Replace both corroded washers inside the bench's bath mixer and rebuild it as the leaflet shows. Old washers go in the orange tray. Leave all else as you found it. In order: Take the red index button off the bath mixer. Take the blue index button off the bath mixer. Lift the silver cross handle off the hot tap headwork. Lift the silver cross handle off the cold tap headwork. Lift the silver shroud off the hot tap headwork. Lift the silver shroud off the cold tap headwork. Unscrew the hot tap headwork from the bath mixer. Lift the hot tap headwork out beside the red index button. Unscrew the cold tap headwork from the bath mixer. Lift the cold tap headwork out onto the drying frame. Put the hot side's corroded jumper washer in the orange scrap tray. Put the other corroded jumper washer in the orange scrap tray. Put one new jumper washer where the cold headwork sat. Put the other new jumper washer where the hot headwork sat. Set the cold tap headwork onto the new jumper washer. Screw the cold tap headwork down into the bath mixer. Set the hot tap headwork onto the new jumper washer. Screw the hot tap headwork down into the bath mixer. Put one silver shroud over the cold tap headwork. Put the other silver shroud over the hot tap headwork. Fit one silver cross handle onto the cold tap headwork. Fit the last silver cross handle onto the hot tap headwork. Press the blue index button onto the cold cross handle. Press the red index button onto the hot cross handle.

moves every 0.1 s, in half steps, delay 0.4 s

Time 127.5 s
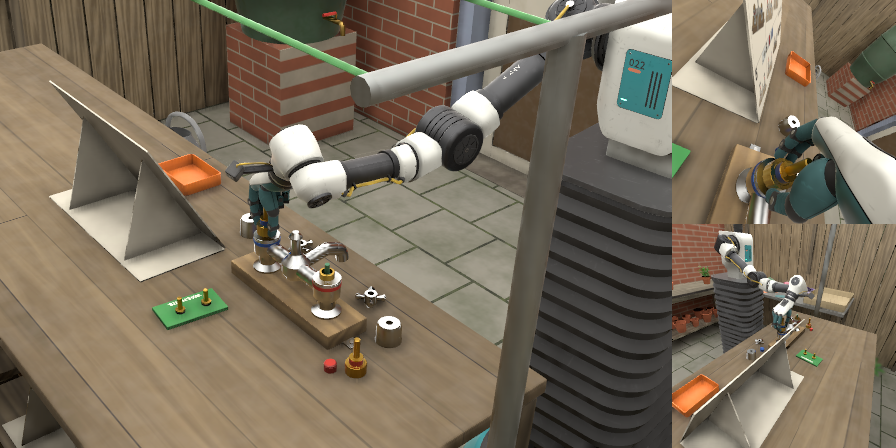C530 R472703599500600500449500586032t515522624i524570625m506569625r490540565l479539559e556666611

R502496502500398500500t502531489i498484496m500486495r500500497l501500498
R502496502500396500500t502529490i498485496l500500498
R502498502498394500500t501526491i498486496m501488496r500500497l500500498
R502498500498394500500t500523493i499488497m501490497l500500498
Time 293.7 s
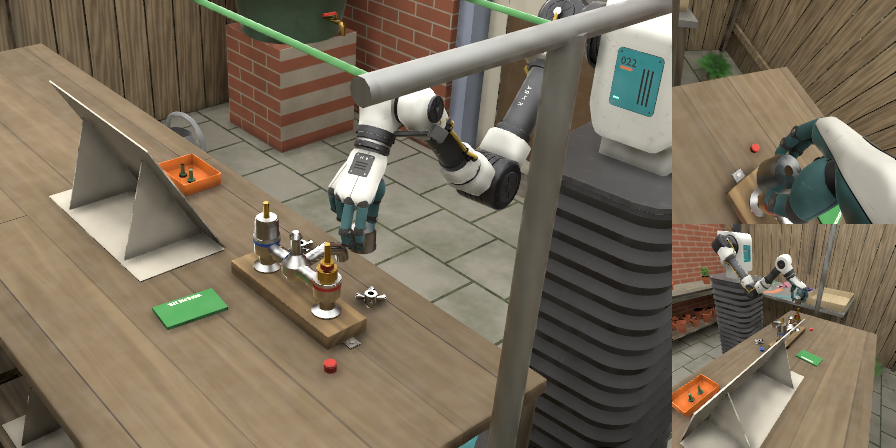C530 R513680559500600500449500414039t515519624i524573625m506573625r490542556l478541551e574683611

R473504511500532502500
R481518508500522502500
R489528505
R496522504
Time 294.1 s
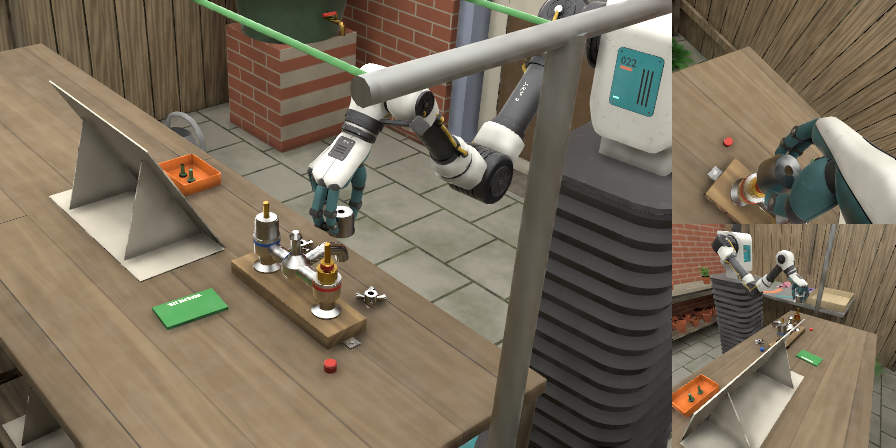C530 R503678562501600500426500433039t515519624i524573625m506573625r490542556l478541551e571681611

hold
hold
hold
hold
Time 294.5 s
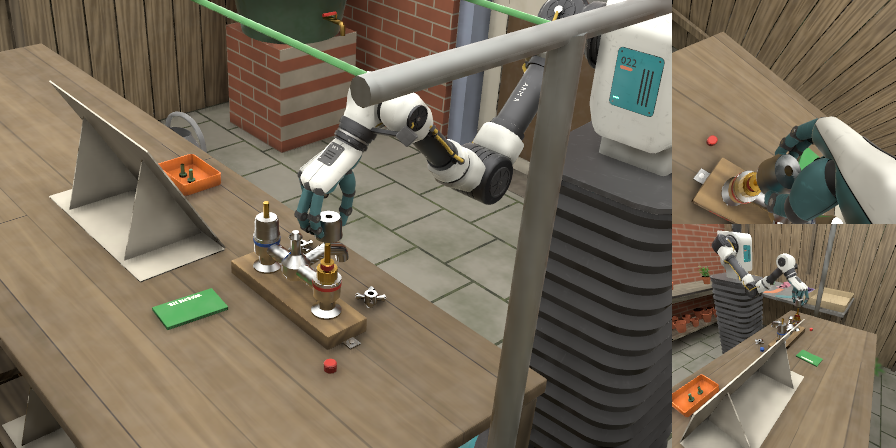C530 R500683564500600500422500438039t515519624i524573625m506573625r490542556l478541551e572683612

R502522498
R502544498
R504552498
R504542498
R504530498
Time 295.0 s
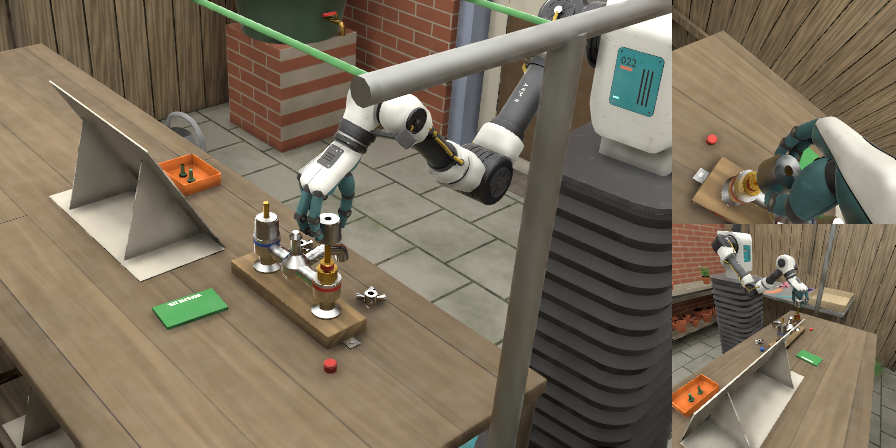C530 R500684563500600500422500438039t515519624i524573625m506573625r490542556l478541551e572683613

R502520500
R502510500
hold
hold
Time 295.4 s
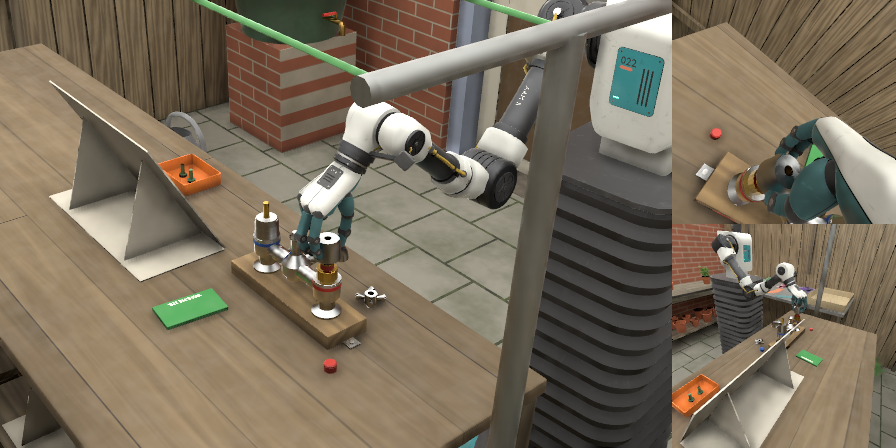C530 R501694563500600500422500438039t515519624i524573625m506573625r490542556l478541551e576687615

hold
R502514498
R502530498
R502538500
R502532500t501516497i499492499m500493498r500501500
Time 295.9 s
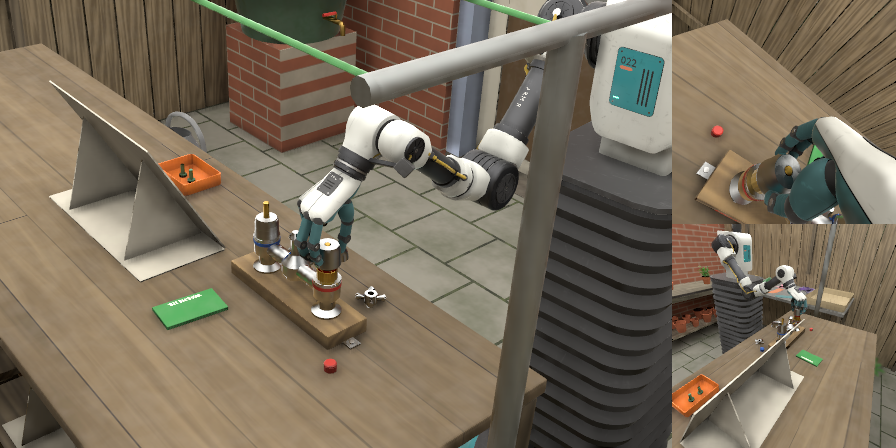C530 R501695563500600500422500438039t515519624i524573625m506573625r490542556l478541551e576688616

R502516500t500506499i500497499m500497499r500501500
Rt500499500i500501500m500501500r500499500
Rt500497500i500503500m500503500r500499500
Rt500495500i500505500m500505500
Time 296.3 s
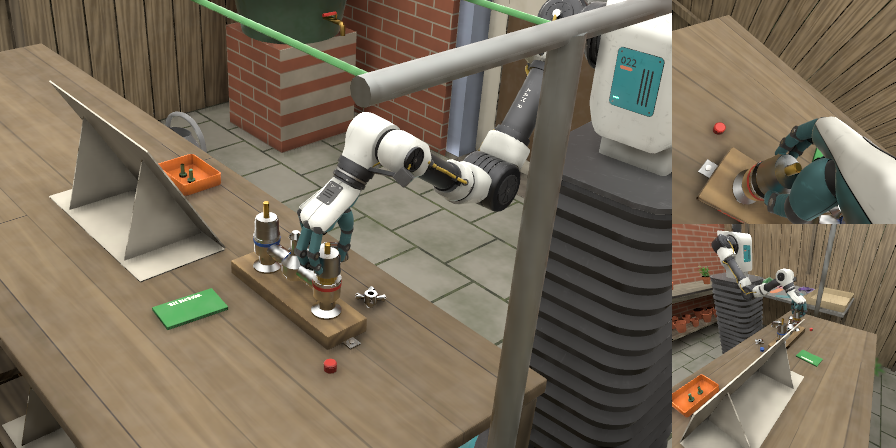C530 R500701563500600500422500438039t515519624i524573625m506573625r490542556l478541551e578690618

Rt500492500i500510500m500509500r500499504l500499501
Rt500494500i500507500m500507500l501498506
Rm500504500r500499507
R502496500l500499503
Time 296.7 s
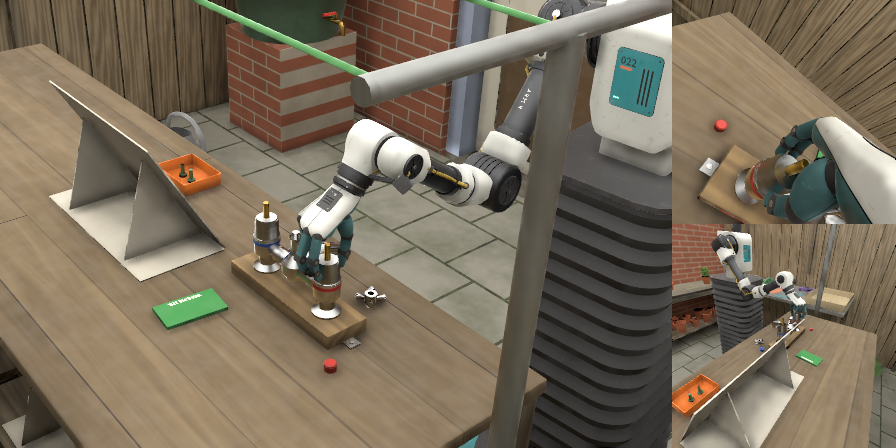C530 R500703563500600500422500438044t515517624i524575625m506576625r490542556l478541551e578690618

R502480500i499500500r500500504l500500502
R502460500l500500502
R502442498t500501500r500500502
R502436498l500500502
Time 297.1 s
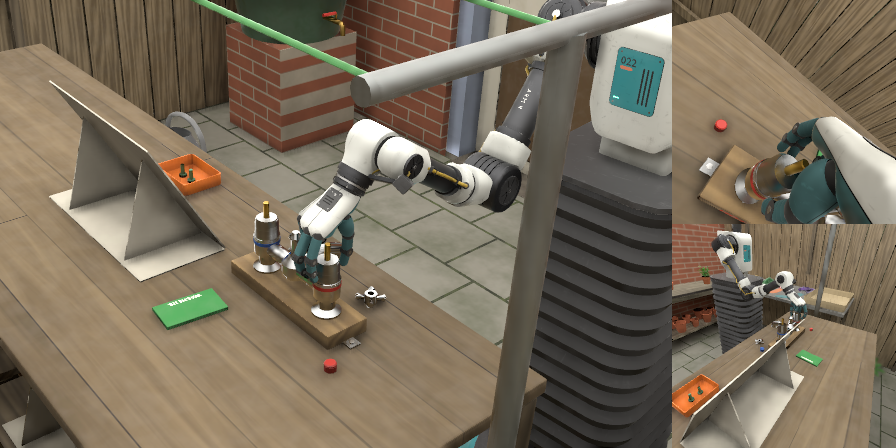C530 R500703563500600500422500438058t515510624i524583625m506583625r490540562l479539557e578690618

R504442498
R502454498
R502474500
R502490500
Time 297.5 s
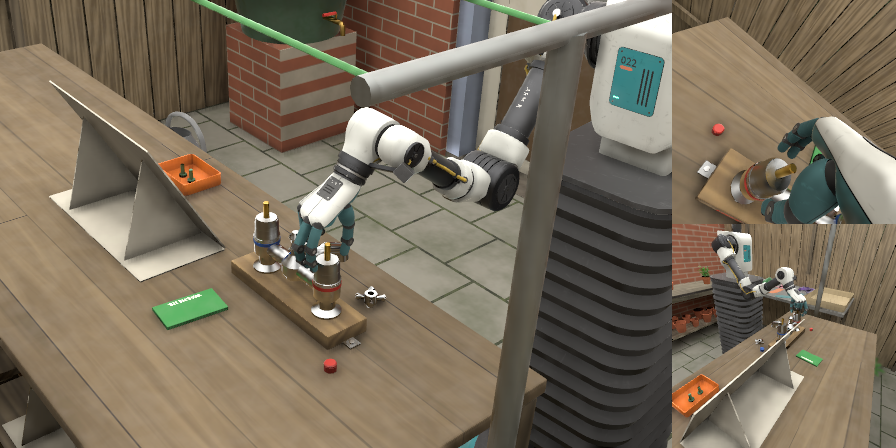C530 R500694563500600500422500438058t515510624i523583625m506583625r490541565l479539559e575686615

hold
hold
Rt500499500i500501500m500499500
Rt500494501i498507501m499489497
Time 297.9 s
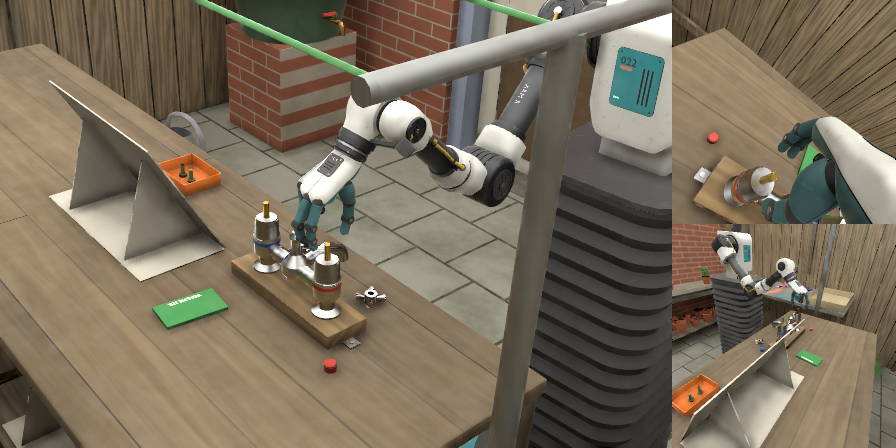C530 R501686563500600500422500438057t515511624i523583625m506583625r490540566l478539560e573684613

Rt500486501i495515501m499468479
Rt500481499i494519498m500463460
Rt501483498i494515497m501474456
Rt500490498m501490474
Rm501498490
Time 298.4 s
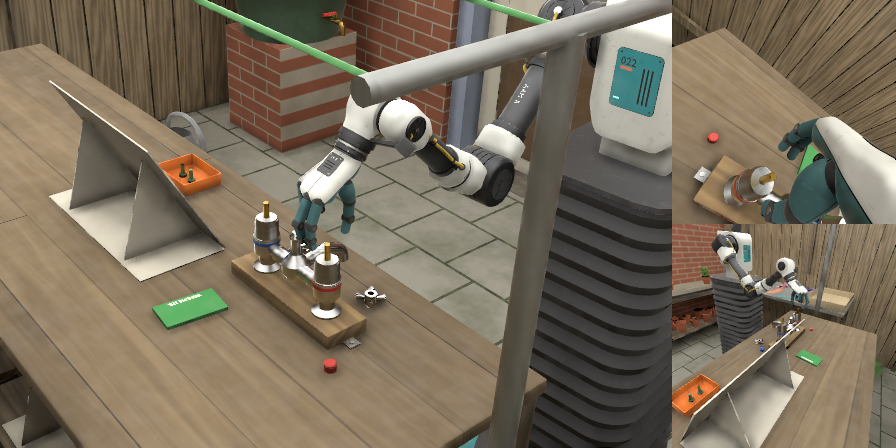C530 R500686563500600500422500438061t515501625i520595627m505560613r490540566l478539560e573684613

Rm500500495
hold
R504498515502504500500t500511501i499488502
R505498539502512500500
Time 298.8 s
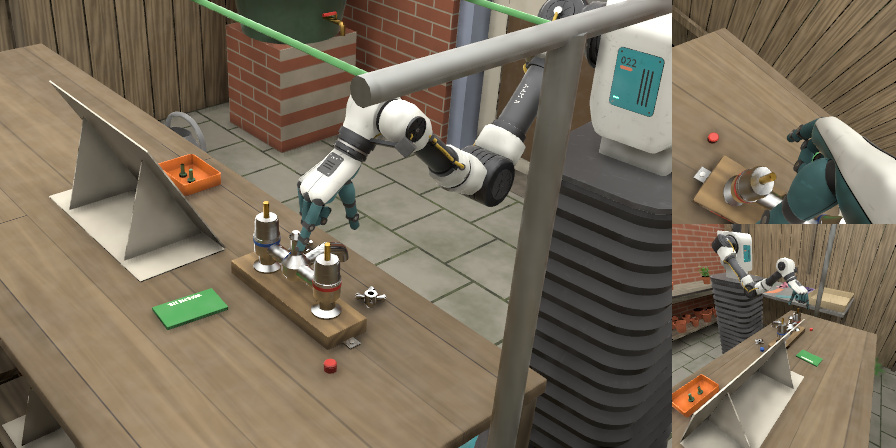C530 R500686563500600500422500438071t515488623i516606624m506543578r490540566l478539560e573684613

R508496567500520500500t500514501i500487501
R511496592500526500500t500512500i500489500
R512496606500532500500t500512500i500490500
R509498610500534500500t500513500i500489500
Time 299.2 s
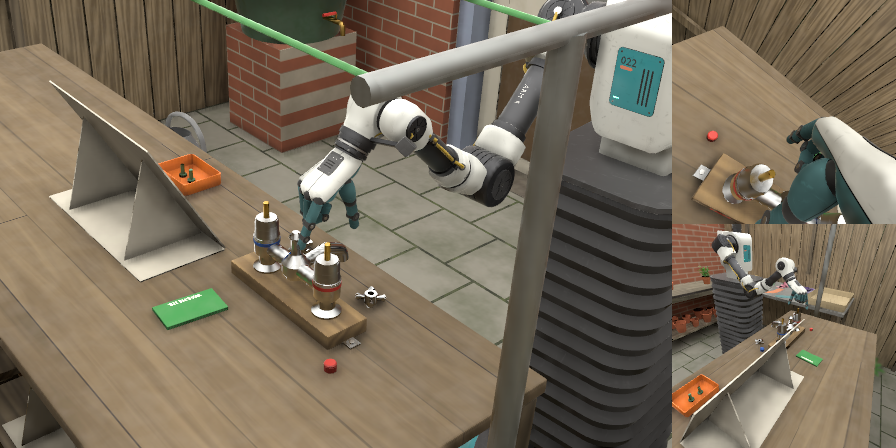C530 R501686567500600500419500441058t515496624i515596626m506544574r490540566l478539560e573685615

R503508609500536500500t500512500i500489500
R495526606502536498500t500501500i500499500
R485548595502534498500t501507499i501492499m500500498r500500499l501500499
R473564577500532500500t500502500i500496500m501500500r500500501l501500500
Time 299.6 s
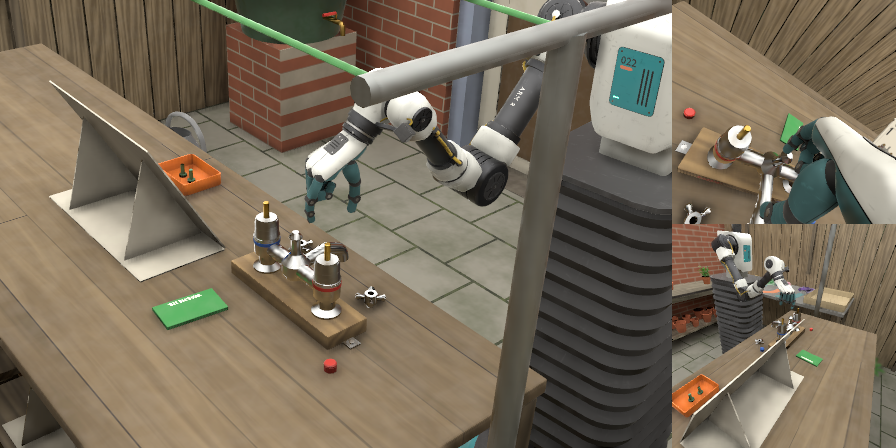C530 R502686588500600500409499459038t515511624i515583626m506544574r490540566l478539560e572692630

R466578566500532500500m500500501
R463584560502530500500t500503500i500496500m500500501r500500501
R463584556502528500500t500512498i501487498m500500497r499500498l500500498
R464580552500526502500t500501500i500501500m499500500r499500500l500499500
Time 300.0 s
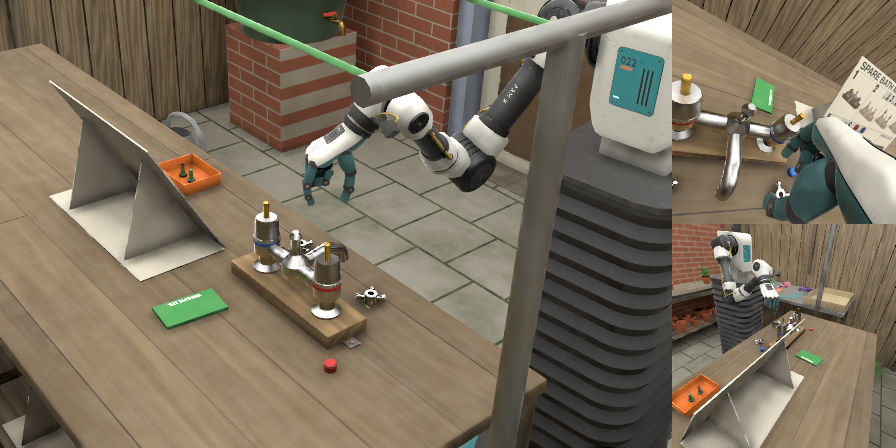C530 R499695608500600500401500483026t515518624i515575625m506544573r490540565l479539559e572695654

R471568545500522502500m500500501l500500501
R478550532500518500500i499507501m500500502r500500501l500500501
R488528519502512500500
R495512507
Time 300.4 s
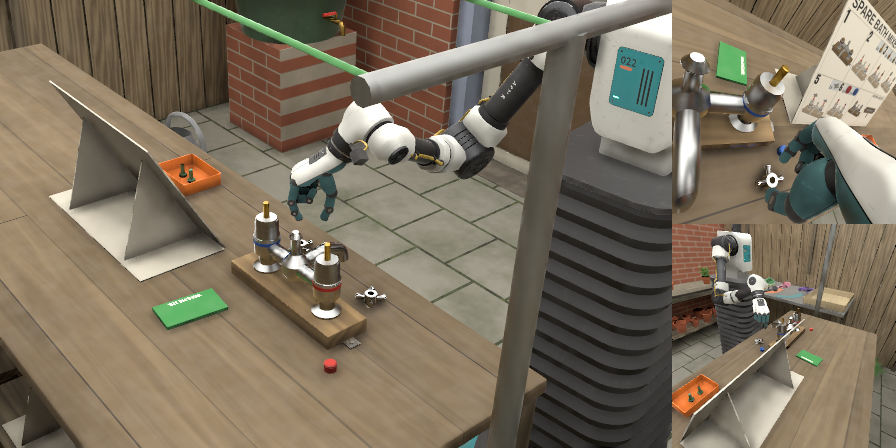C530 R491712620500600500400500504015t515525623i516567625m506543572r490540565l479539558e574695665

hold
hold
hold
hold
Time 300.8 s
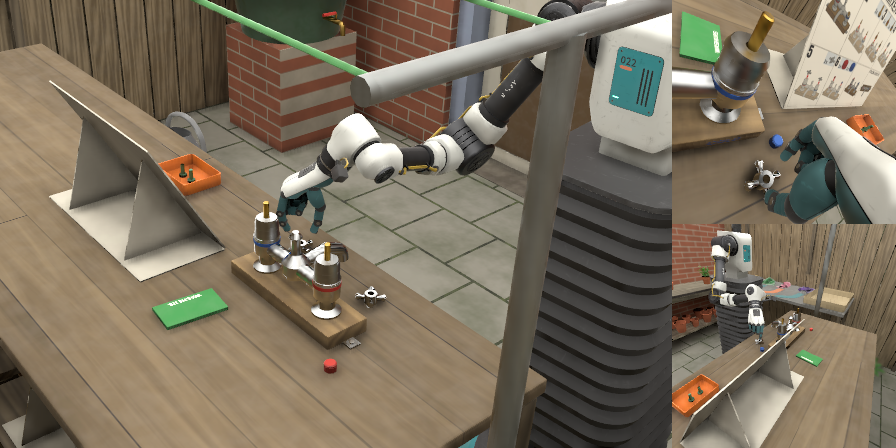C530 R487720625500600501401500513024t515520624i515574626m506543574r490540566l479539560e574695667

hold
R502498496
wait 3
R502520500498502500500
R502542500498504502500
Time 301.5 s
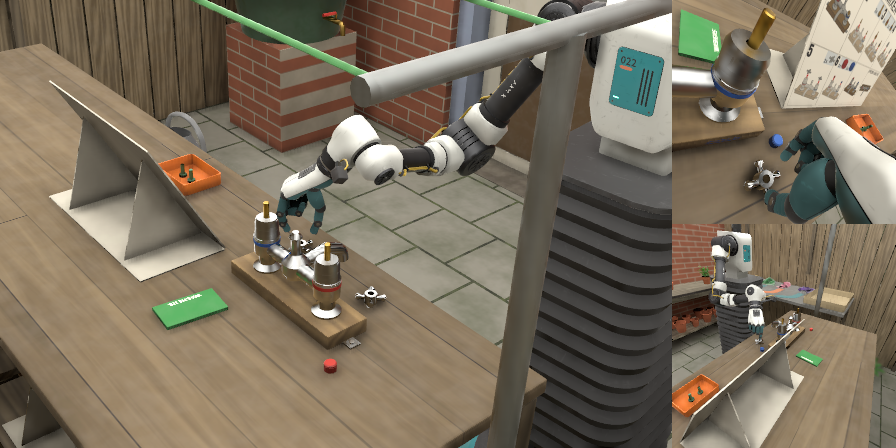C530 R487720624500600501401500513024t515520624i515574626m506543574r490540566l479539560e574695667

R502550498
R502540498t500507500i500493500
R502522498t500513500i501487500
R502508500i501487500
Rt500503499i500495499
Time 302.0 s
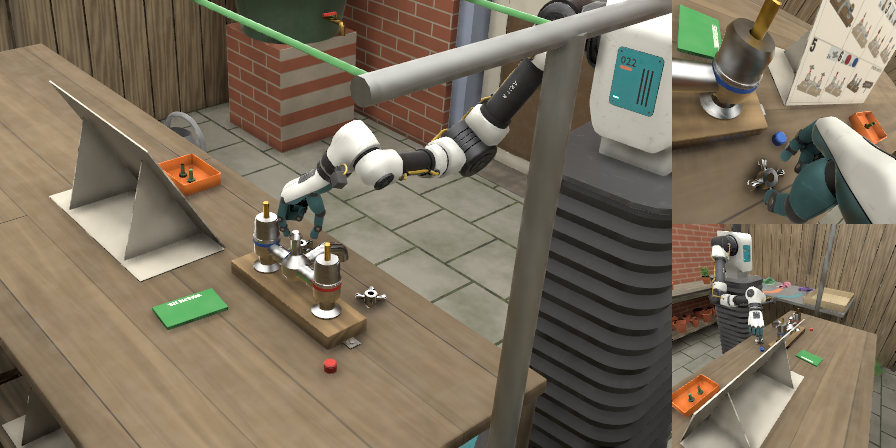C530 R487726624500600500401500514024t515520624i515574626m506543574r490540566l479539560e577696666

Rt501507498i501492497m500500498r500500498l500500498
Rt501514495i502486494m500500497r500500497
Rt501518495i502484495l501500497
R502496498m500500497r500500497
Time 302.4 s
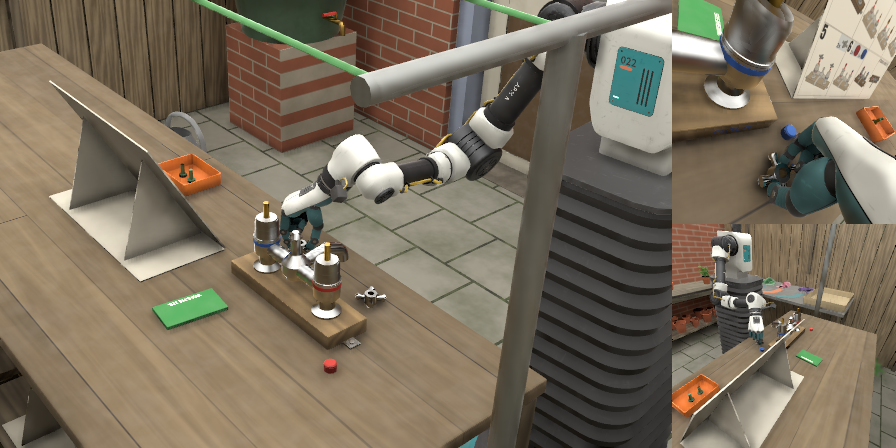C530 R487730624500600500401500514010t515529625i516564626m506543574r490540566l479539560e578697666

R500474498t502517495m500500497r500500497l501501497
R498450496t502511497i502489497m500500497
R493426489t502509497i502491497m500500497r500500497l500500498
R488414480t501507498i501493498m500500497l500500498
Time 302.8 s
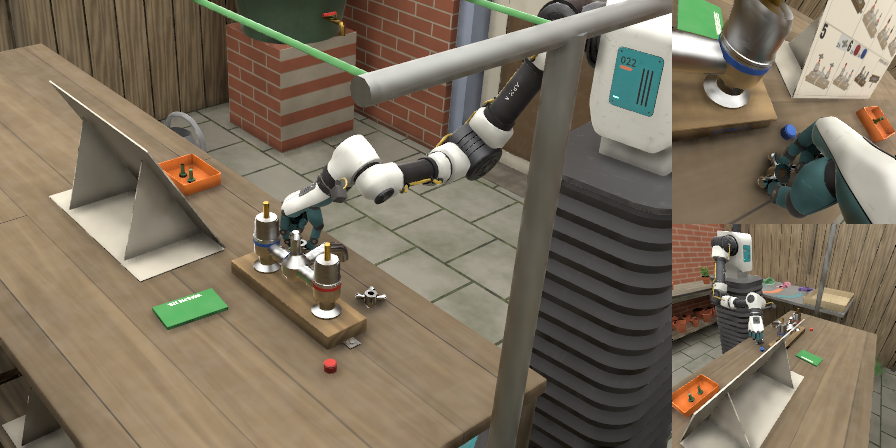C530 R487730624500600500401500514009t515529624i515563625m506544572r490540563l479539557e578697666

R477402469t501509497i501491497m500500497r500501497
R468398460t501512497i501489497m500500497l500501498
R465396454500498498500t502514496i502488496m500500497r500501498l500501498
R465396454t502515496i502486496r500501498
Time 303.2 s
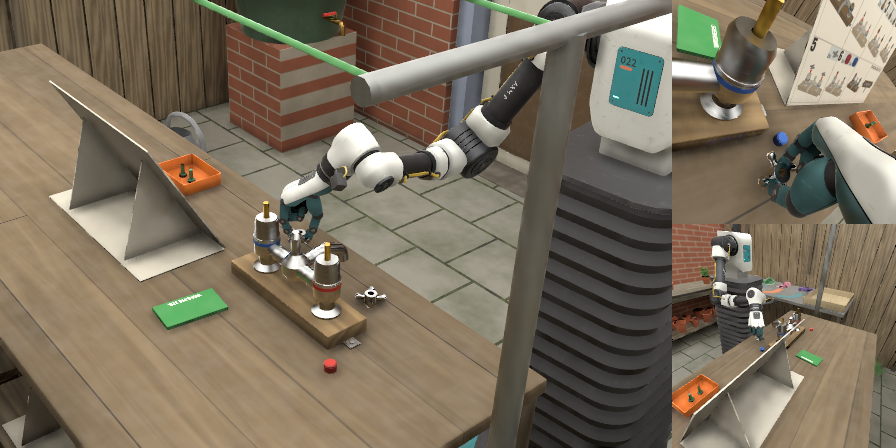C530 R486719623499600500401499514009t515529624i516563625m507544568r490540560l479540554e573694664

R467396454502498500500t502516496i503484495m500501498l500501499
R467398452r500501499
R473412442500498500500r499502499
R479436439500496500500t502516495
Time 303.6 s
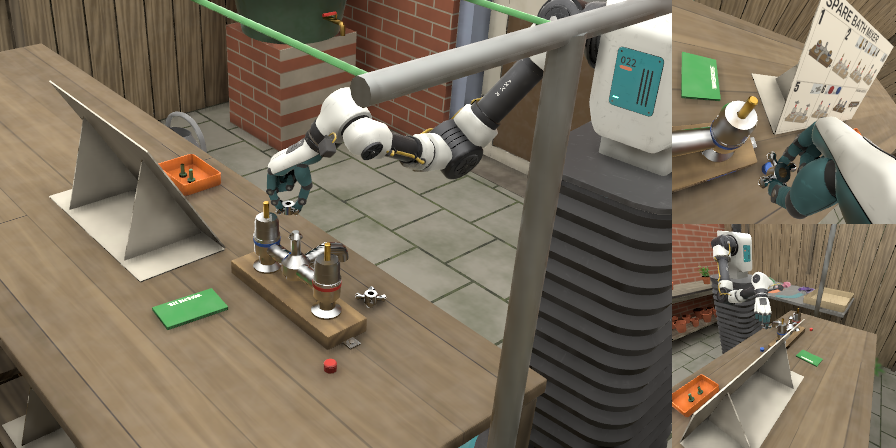C530 R480698615500600500401500514009t515529624i515563625m507544564r490541557l478541552e561687649

R490480450
R500514470500498502500
R504522486
hold
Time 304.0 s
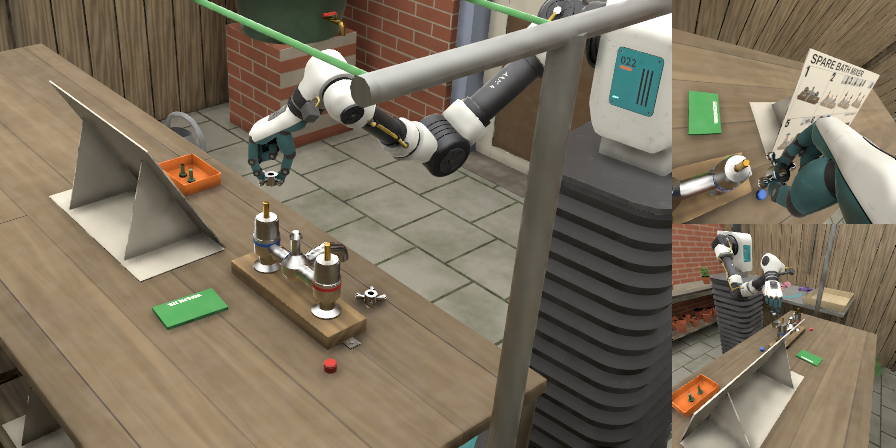C530 R473679604501600500401501512009t515530624i516563625m507545563r490543556l478542551e554676631

hold
hold
hold
R504498500
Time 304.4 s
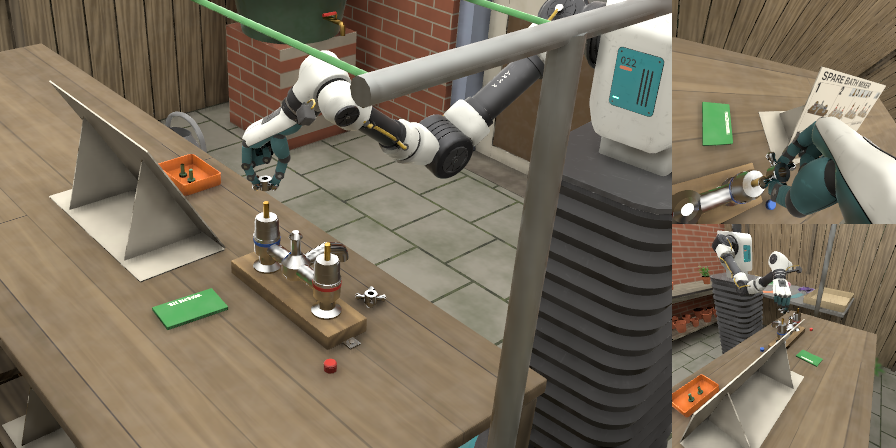C530 R472680598500600500401500511009t515530624i516563625m507545563r489543556l478542551e555676628

R504498502
hold
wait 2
R504502498500506500500
R504506498500512500500
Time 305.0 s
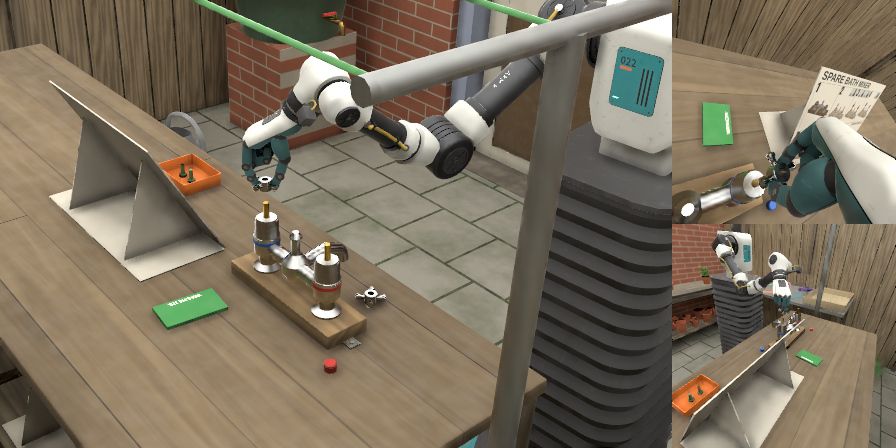C530 R472680599500600500401500511009t515530624i516563625m507545563r489543556l478542551e555677628

R504514498500516500500
R502518500500516500500t503516495
R502524500500510500500
R502524500
R504520500
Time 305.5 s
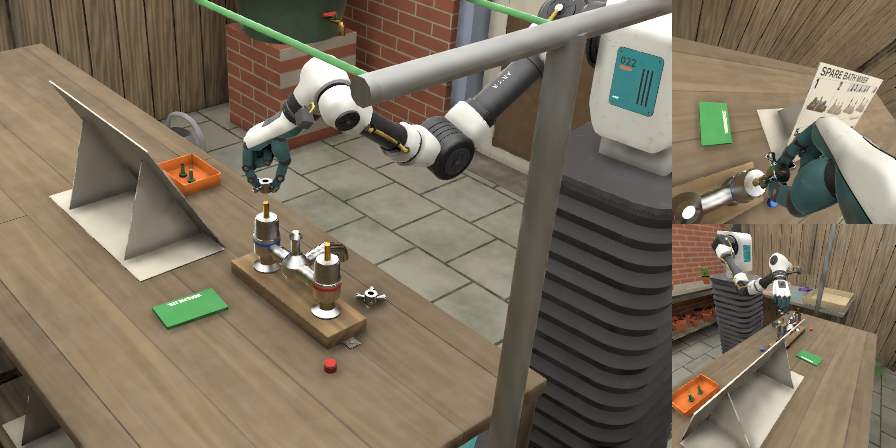C530 R473682599500600500402500518009t515530624i516563625m507545563r489543556l478542551e556677627

R504514498
hold
R502502498
hold
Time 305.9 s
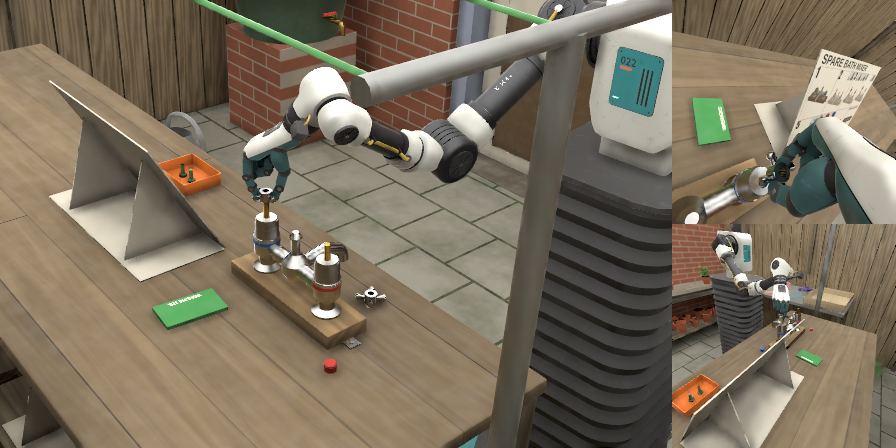C530 R472687599500600500403500522009t515530624i516563625m507545563r489543556l478542551e557679627

hold
R502512500
R502526500
R504534500
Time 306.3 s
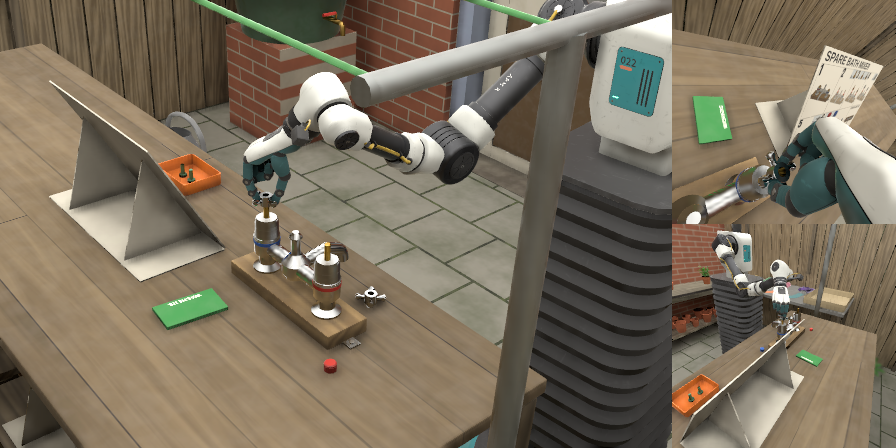C530 R472688599500600500403500522009t515530624i516563625m507545563r489543556l478542551e558679627

R502528498t502512496i501488496
R502516498t501504499i500496499
Rt500499500i500501500
Rt500497500i500503500
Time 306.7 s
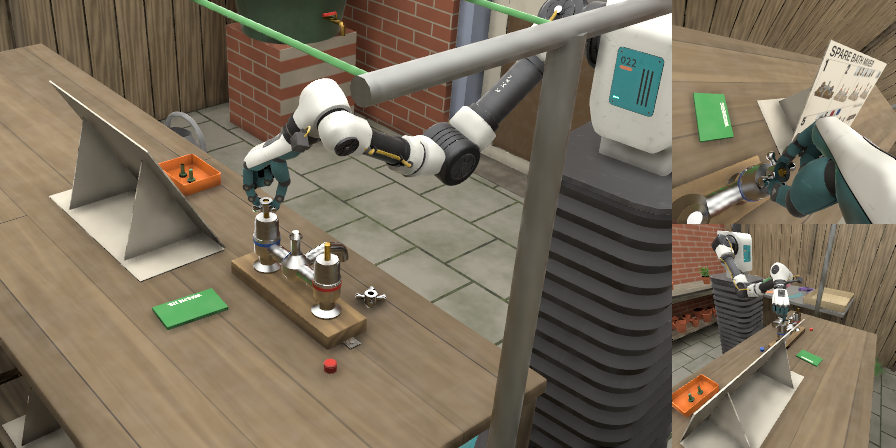C530 R472693599500600500403500522009t515530624i516563625m507545563r489543556l478542551e559681628

R504498500t500495500i500505500
Rt500490500i500510500m500499505r500498504l501498502
R502498500t500493500m500498507r500499503l501497503
Ri499505500m500499509r500498507l501498505
R502492500r500500504
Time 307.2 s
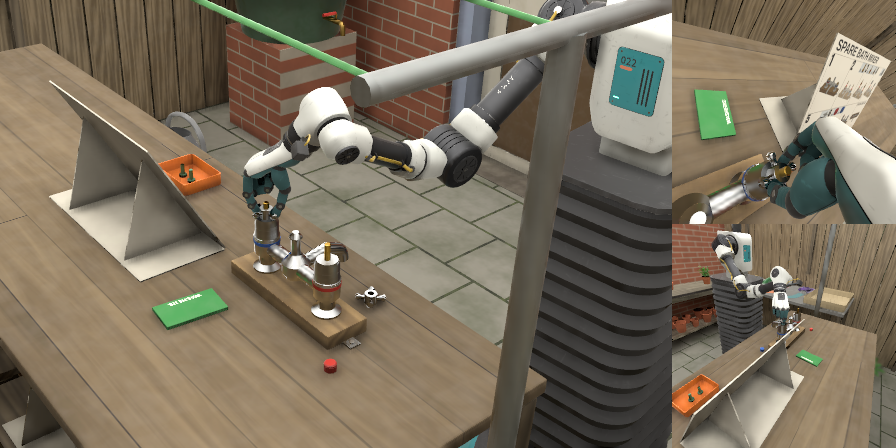C530 R472695599500600500403500522013t515527624i516565625m507545563r489543556l478542551e560682629

R502470500m500501504l500500503
R504446498r500500502
R515440494500494500500r500500502l500500502
R532450488500484500500m499500501r500500502
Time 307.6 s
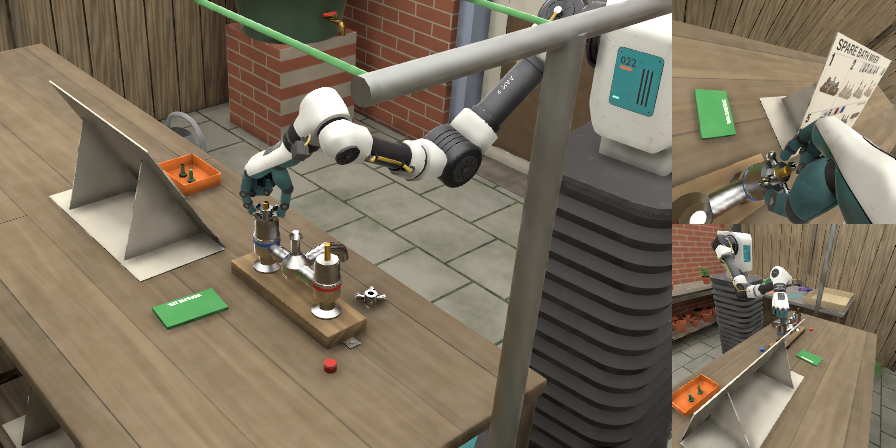C530 R473695599500600500403500522024t515520624i515574625m507543572r490541562l479539556e560681629

R553470480500474500500r500500502l501500502
R569488476500466500500
R576502473500462500500r500499501
R576508473500460500500
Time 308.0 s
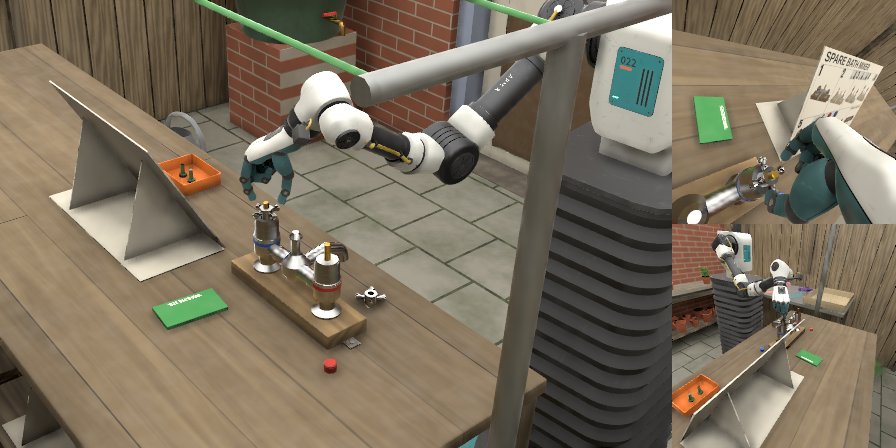C530 R475684598500600500402500517024t515519624i515574625m507544573r490541564l478539558e558679627

R576522473500460500500
R576536473500460498500
R572558472500462498500
R570576472500464500500
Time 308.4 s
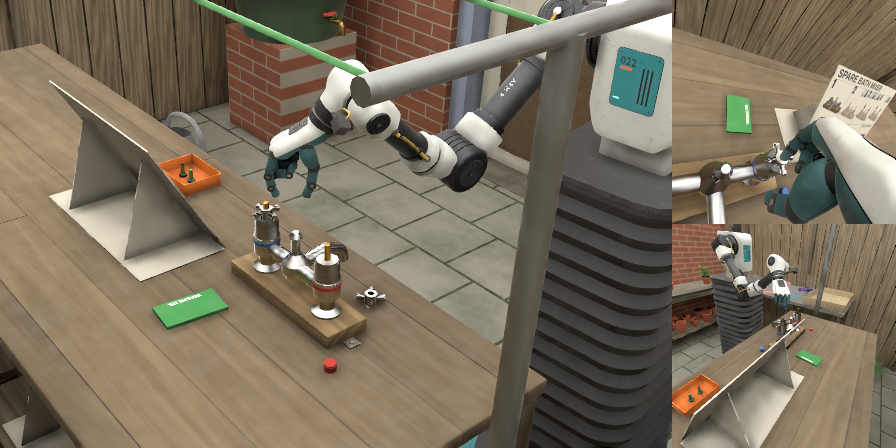C530 R488683593499600500400499495024t515519624i515574625m506544574r490541566l479539559e566686628

R568590474500466500500
R565592476500466500500
R559588479500468500500
R555580480498472500500
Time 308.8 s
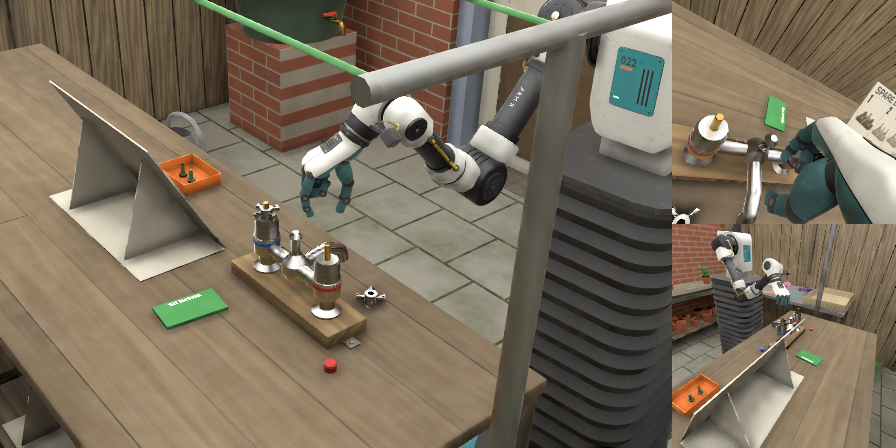C530 R503693588500600500405500467024t515519624i515574625m506544574r490540566l479539559e579696630

R544564483498478500500
R532544488500484500500
R519524492
hold
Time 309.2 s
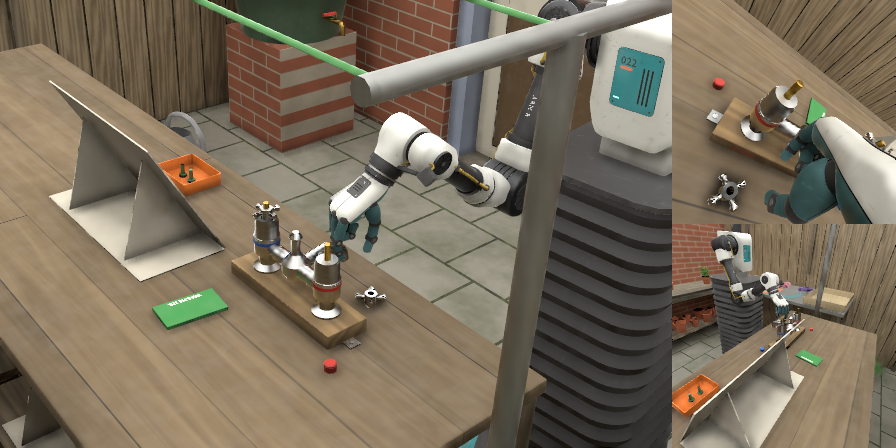C530 R516712583500600500416500446024t515519624i515574625m506544574r490540566l479539559e595702635

R500500500
hold
R500502500
R502520498
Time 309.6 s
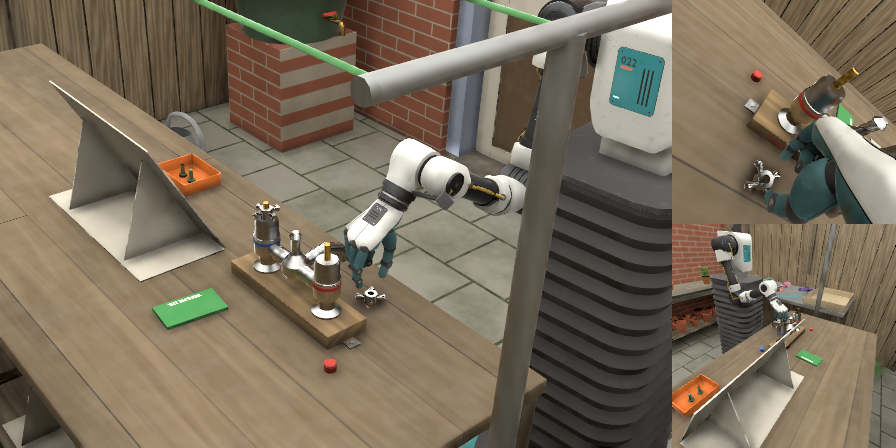C530 R521720581500600500422500438024t515519624i515574625m506544574r490540566l479539559e600704636

R502540500500502500500
R502546500
R500538500t500505500i500494500
R502524500t500511500i500488500
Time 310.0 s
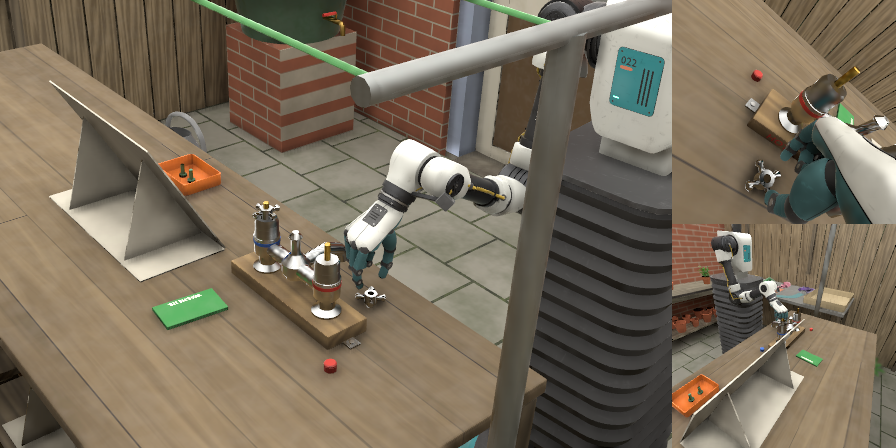C530 R521721581500600500421500438024t515519624i515574625m506544574r490540566l479539559e600704636

R502510498t500511500i500488500
Rt500510500i500494500
Rt500499500
Rt500504499i501492498
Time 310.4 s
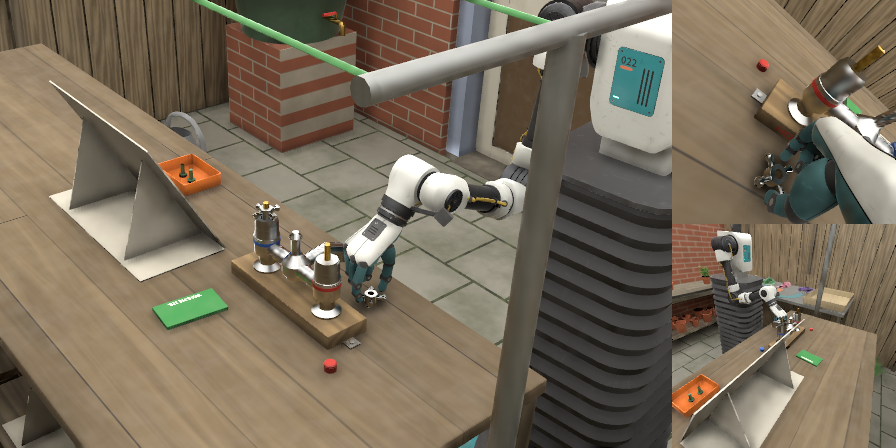C530 R521729581500600500421500439021t515522624i515572626m506544574r490540566l479539559e602705639

Rt501510497i502485496m500500497r500500497l500500498
Rt502516495i503482494l501500497
Rm500500497r500500497
R502486500t502518494i503483494m500500497r500500497l501501497
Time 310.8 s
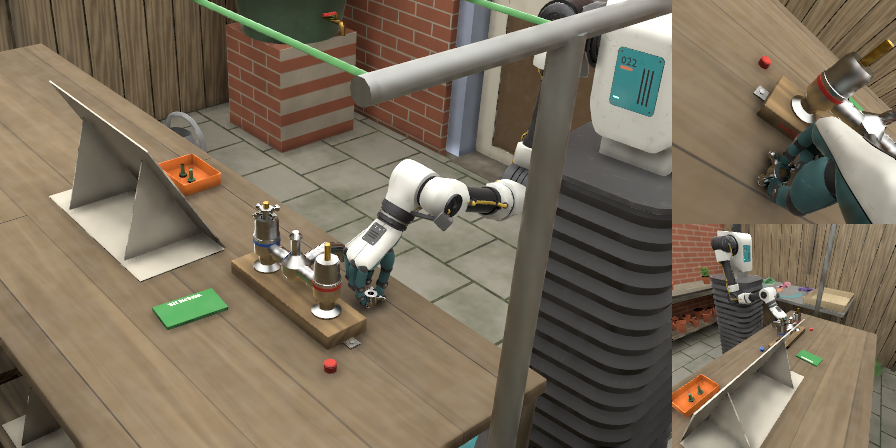C530 R521730581500600500421500439011t515528625i515565626m506544574r490540566l479539559e603705639

R502464500t501515496i502486496m500500497
R500440498t501509498i501491498m500500497r500500497l500500498
R498422496t501507499i501492498m500500497r500501497l500500498
R495412493t501508498i501491497m500500497l500500498
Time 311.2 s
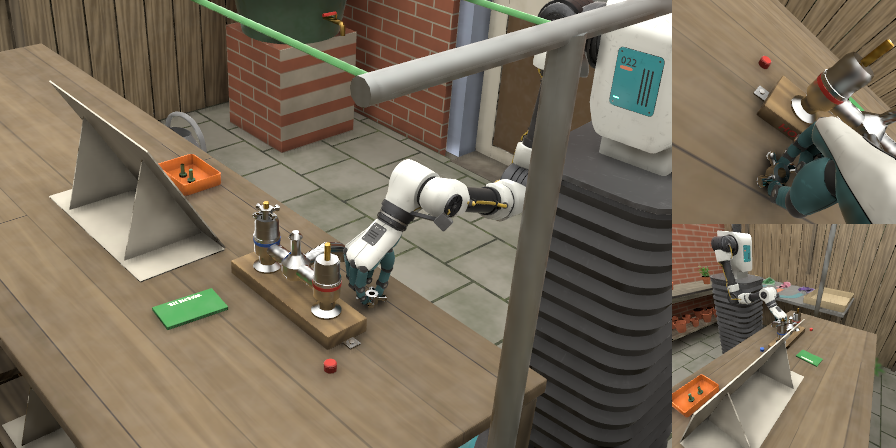C530 R521730581500600500421500439009t515529624i516562625m506544571r490540563l479539557e603705638

R489410489t501511497i501489496m500500497r500501497l500501498
R482412484500506498500t501513496i502488496m500500497
R476414479500516498500t501515496i502487496r500501498l500501499
R467412470500526500500t502516495i503485495m500501498l500501499
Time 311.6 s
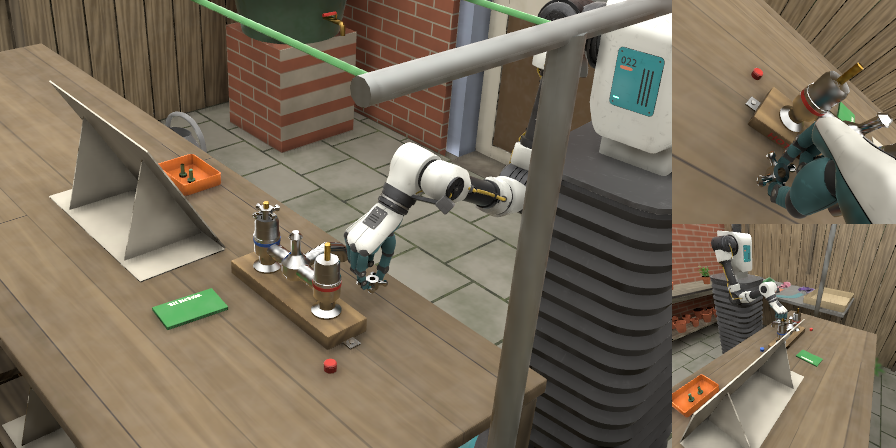C530 R521717581499600500421499439010t515528624i515562626m506544567r490541559l479540554e598703634

R458408461502532500500t502518495i503483494r500501499
R451408456502536500500r500501499l500501499
R447410453500536500500
R452424460500536502500t502517495
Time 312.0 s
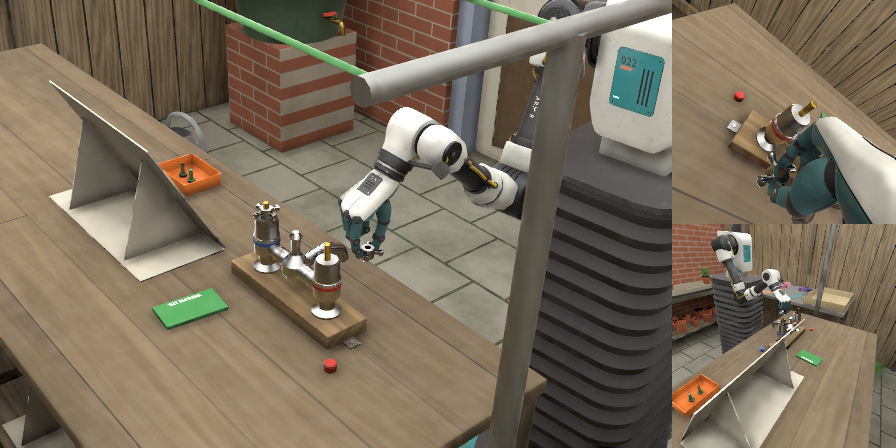C530 R515697576500600500415500447009t515529624i515562625m506544564r490542557l478541552e589696622

R467452472500536502500
R484478482500538500500
R491492489500538500500
R495496491500538502500
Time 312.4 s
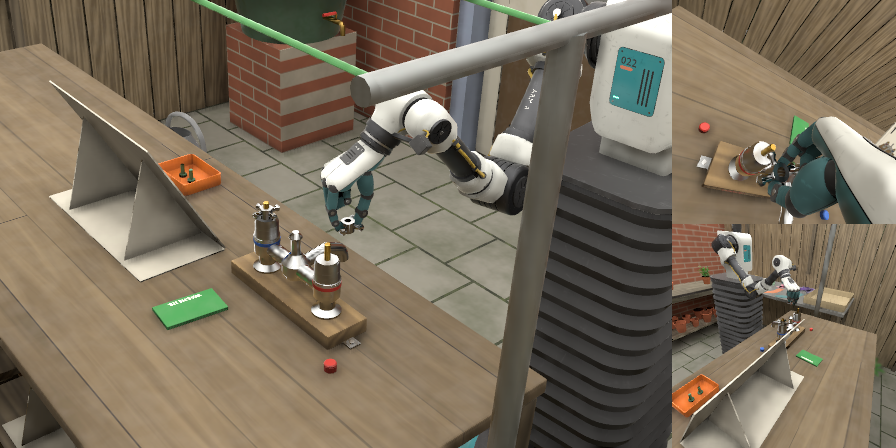C530 R504679567500600500404500471009t515530624i516562625m506545563r490543556l478542551e578682606

R495500493502536502500
R497510494502528500500
R498524496500514500500
R500526498
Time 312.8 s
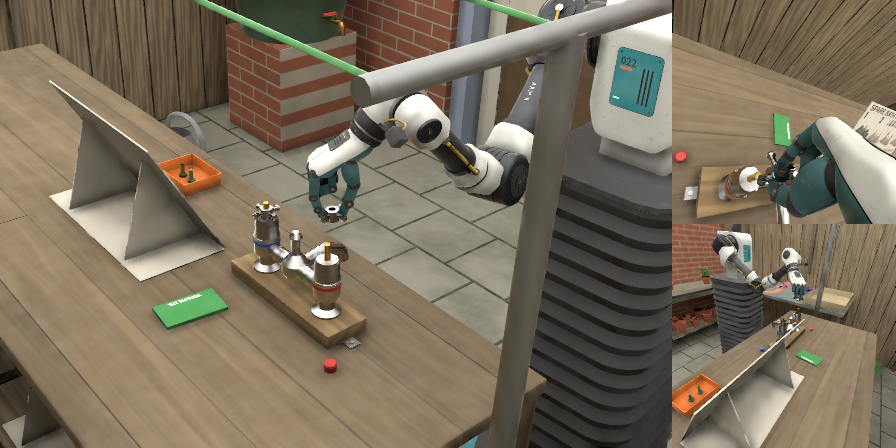C530 R501676565501600500400501495009t515529624i516562625m506545563r490543556l478542551e578676600

R502514500
hold
hold
hold
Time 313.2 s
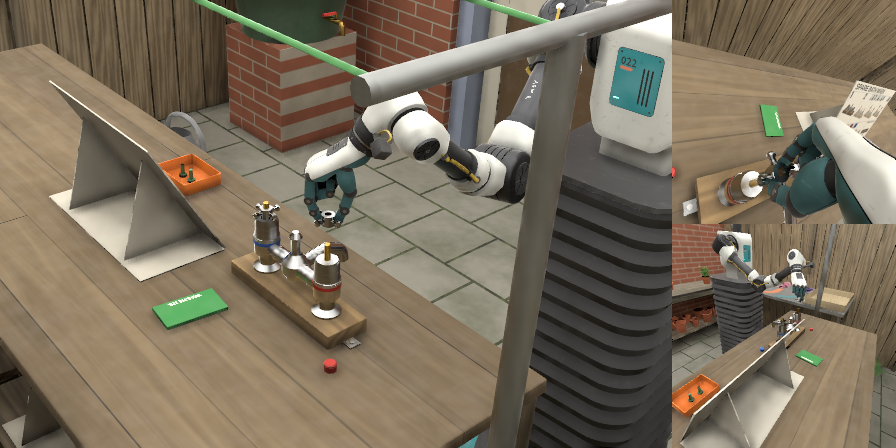C530 R500679563500600500401500511009t515529624i516562625m506545563r490543556l478542551e578676599

R502514502
R502530502
R504532502
R504522500
